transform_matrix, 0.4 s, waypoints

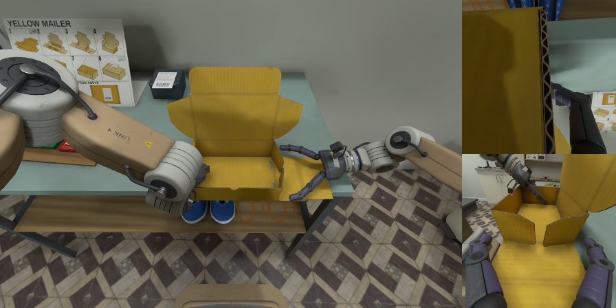R 440 -159 37, 2 96 -27, 100 -1 2, 126, tips 0 -85 139, 0 83 141. L 466 103 24, 75 -2 -66, 3 100 -1, 3, tips 0 14 144, 0 -6 144. Base. Head 0 50. Camera 101 -2 517, 64 0 -77, 0 -100 0
right matrix: -0.012 1.000 0.018 0.440 0.266 -0.014 0.964 -0.159 0.964 0.016 -0.266 0.037; gripper: 0.126; thumb: 0.000 -0.085 0.139; index: 0.000 0.083 0.141
left matrix: -0.658 0.026 0.753 0.466 0.013 1.000 -0.024 0.103 -0.753 -0.006 -0.658 0.024; gripper: 0.003; thumb: 0.000 0.014 0.144; index: 0.000 -0.006 0.144
base: 0.000 0.000 0.000
head: -0.002 0.873

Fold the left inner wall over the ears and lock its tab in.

right matrix: -0.001 1.000 0.017 0.441 0.364 -0.015 0.931 -0.166 0.931 0.007 -0.364 0.040; thumb: 0.000 -0.081 0.142; index: 0.000 0.077 0.144
left matrix: -0.639 0.022 0.769 0.466 0.010 1.000 -0.020 0.104 -0.769 -0.005 -0.639 0.019; gripper: 0.007; thumb: 0.000 0.017 0.145; index: 0.000 -0.008 0.145
